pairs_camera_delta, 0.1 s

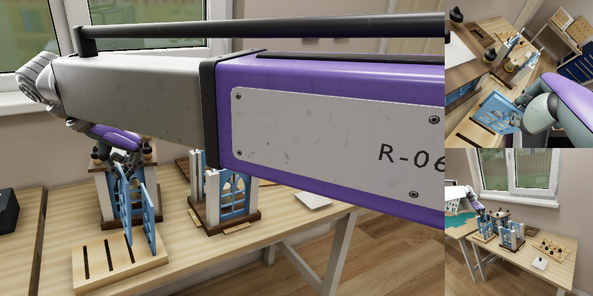R -210 53 604, -10 91 40, 89 -10 45, 0, tips 15 38 122, 24 53 121, 6 54 123, -8 28 65, -17 31 57. Base. Camera 550, 1 -90 -44

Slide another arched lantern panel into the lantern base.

position x=+3 y=-52 z=-21 rotation rx=+0.5 ry=+0.5 rz=-1.0 grip=+1 thumb thumb_x=+3 thumb_y=+24 thumb_z=-12 index index_x=-3 index_y=-10 index_z=-4 middle middle_x=-1 middle_y=-12 middle_z=-6 ring ring_x=+0 ring_y=+0 ring_z=-2 little little_x=+1 little_y=+0 little_z=+2 | base forward=+0 left=+0 turn_left=+0.0
